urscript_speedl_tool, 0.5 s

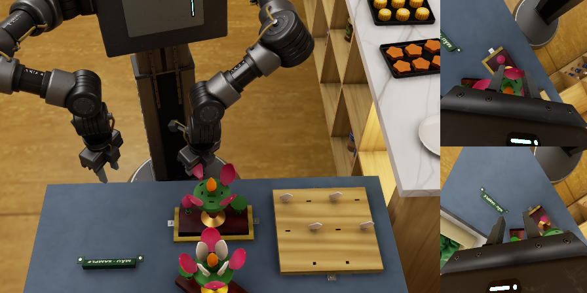R -311 1117 822, 1 100 0, 49 -1 87, 38. L -89 1180 884, -16 97 18, 73 -1 68, 37. Base. Camera 1382, -1 78 63, 100 2 0

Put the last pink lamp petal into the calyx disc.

speedl(in_tool([0.000, 0.000, 0.000, 0.00, 0.00, 0.00]), a=5) # right
rq_move(167) # right
speedl(in_tool([-0.003, 0.000, 0.021, 0.00, -0.01, 0.01]), a=5) # left
rq_move(180) # left
set_base([0.000, 0.000, 0.000])
